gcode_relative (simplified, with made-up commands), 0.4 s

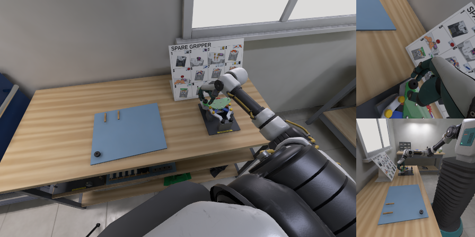R 463 -464 892, -1 -1 -100, 97 24 -1, 30, tips 15 24 124, 24 69 125, 6 70 125, -10 40 66, -21 39 59. Base. Head -31 53. Camera 59 -45 1494, 51 -31 -80, -52 -85 0

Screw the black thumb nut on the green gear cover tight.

G91 G1 X0.2 Y-0.6 Z-0.9 A-0.4 B-0.1 C36.0 S30.3
